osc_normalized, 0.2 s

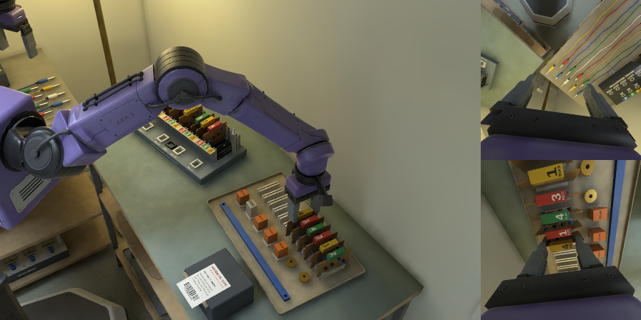R 353 -682 86, 0 0 -100, -79 61 0, 55. L 443 216 266, 0 0 -100, 0 100 0, 94. Base. Camera -435 -858 1018, 66 29 -69, 40 -91 0

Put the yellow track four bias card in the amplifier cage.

[0.000, 0.000, 0.000, 0.000, 0.000, 0.000, -0.16, 0.000, 0.000, 0.000, 0.000, 0.000, 0.000, -1.00, 0.000, 0.000, 0.000]
